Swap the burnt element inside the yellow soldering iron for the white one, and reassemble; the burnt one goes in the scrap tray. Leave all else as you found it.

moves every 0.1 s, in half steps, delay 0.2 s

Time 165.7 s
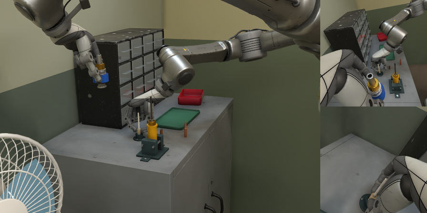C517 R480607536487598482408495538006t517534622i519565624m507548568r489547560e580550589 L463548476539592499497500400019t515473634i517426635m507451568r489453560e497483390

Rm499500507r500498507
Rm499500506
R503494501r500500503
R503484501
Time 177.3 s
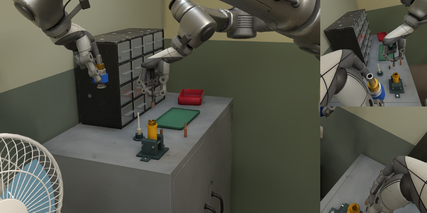C517 R495572517489598484408496540000t519544622i521559623m507548568r489546560e574529589 L463548476539592499497500400019t515473634i516426635m507451568r489453560e498483390

R535496601506510495500t501510496
R535498601508512494500t501510495
R534498601508512494500t501510495
R533496600508512494500t501510496
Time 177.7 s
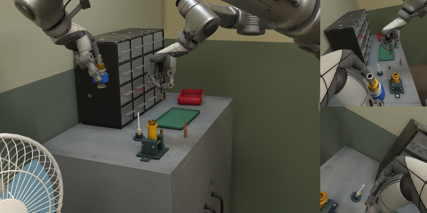C517 R500571535491599488410497544000t518543622i519559623m507548568r489546560e583528599 L463548476539592499497500400019t515473634i516426635m507451568r489453560e497483390

R533496600508512494500e551492533
R534498601510514493500
R534498601510514493500
R534498601509514491500 Lt503477493
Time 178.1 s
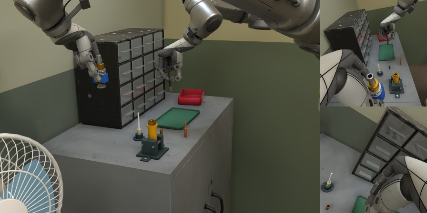C517 R507571557494600494415498552000t518543622i519559623m507548568r489546560e596525608 L463548476539592499497500400019t515473634i516426635m507451568r489453560e497483390

R533496600509514491500t501510496
R535496599510514493500t501510496 Lt503477494
R535496601510514493500t501510496 Lt503477494
R534498601510514493500t501510496 Lt503477494
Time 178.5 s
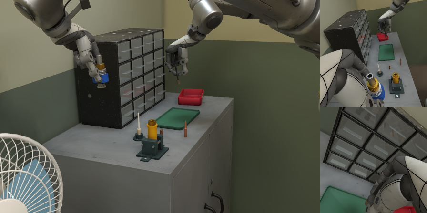C517 R515571582501600502421499562000t518543622i519559623m507548568r489546560e610520615 L463548476539592499497500400019t515473634i516426635m507451568r489453560e497483390

R534504601510514493500t501510496 Lt503477494
R533512600510514493500t501510496 Lt503477493
R532522598510514493500t501510496 Lt503477493
R530532594510512493500t501510496e526516507 Lt503477493e495502509
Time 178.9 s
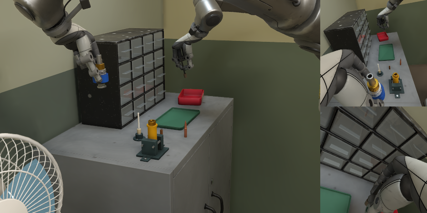C517 R521571602506600508427499569000t518543622i519559623m507548568r489546560e617518617 L463548476539592499497500400019t515474634i516426635m507451568r489453560e497483390

R531542592509512496500t501510496 Lt503477494
R529548588509512496500t501510496 Lt502477494
R529552584509510496500t501510496 Lt502477494i504523493
R528552580507508497500t501510496 Lt502477494
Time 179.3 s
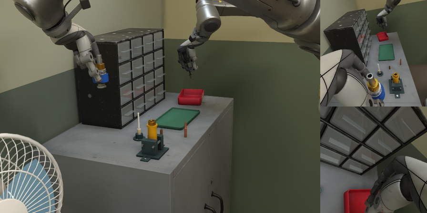C517 R528580626512598514435498576000t518543622i519559623m507548568r489546560e625521619 L463548476539592499497500400019t515473634i516426635m507451568r489453560e497483390

R523546571505506497500t501510496 Lt502477493
R521538557504504498500t501510496 Lt502477493
R517524539t501510496 Lt502477494
R511514523503502501500t501510496 Lt502477494
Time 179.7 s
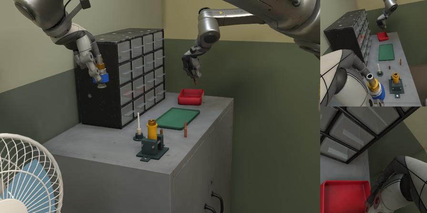C517 R534591642517597517439497579000t518543622i519559623m507548568r489546560e628525620 L463548476539592499497500400019t515474634i516426635m507451568r489453560e497483390

R504506509t501510496 Lt502477494
Rt501510496 Lt502477494
Rt501510496 Lt502477494
Rt501510496 Lt502477494
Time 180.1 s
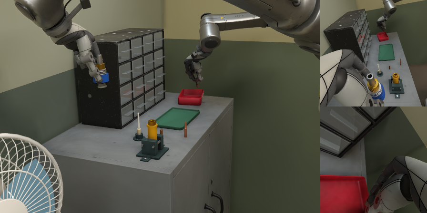C517 R535594647517597518440496580000t518543622i519559623m507548568r489546560e628525620 L463548476539592499497500400019t515474634i516426635m507451568r489453560e498483390

Rt500510496 Lt502477493
Rt500510496 Lt502477493
R502496499t500510496 Lt502477494
R501496497t500510496 Lt502477494
Rt500510496 Lt502477494
Rt500510496 Lt502477494
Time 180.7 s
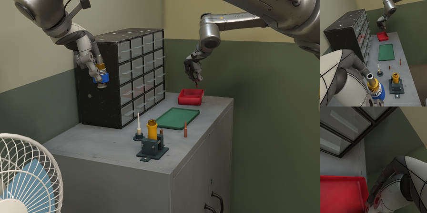C517 R535593647517597518440495580000t518543622i519559623m507548568r489546560e628525620 L463548476539592499497500400019t515473634i516426635m507451568r489453560e497483390

Rt500510496 Lt502477493
Rt500510495 Lt502477493
R505502497t500509496i501493497 Lt502477494
R508512494t500508496i501494497 Lt502477494
R508524494t500508497 Lt502477494
R505536496t500507497i501494497 Lt502477494
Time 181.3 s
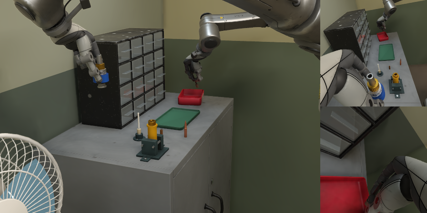C517 R535594646517597518440495580000t519543622i519559623m507548568r489546560e628525620 L463548476539592499497500400019t515473634i516426635m507451568r489453560e497483390

R502536499t500507497 Lt502477493
R502530499t500507498i501495498 Lt502477493
R498520496497500504500t500507498 Lt502477494
R494512492494500510500t499506497 Lt501477494
